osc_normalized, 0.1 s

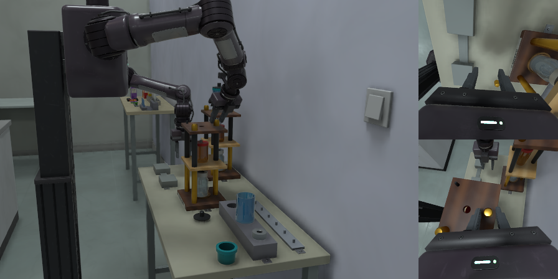R 474 53 327, -16 56 -81, 97 26 -1, 33. L 401 344 111, 1 -1 -100, 100 4 1, 45. Base. Camera 56 -1368 602, 26 94 -23, 97 -26 1

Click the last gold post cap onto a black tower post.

[-0.009, -0.052, 0.068, -0.023, -0.015, -0.107, -0.13, -0.001, -0.056, -0.026, -0.021, -0.010, 0.180, 0.18, 0.000, 0.000, 0.000]
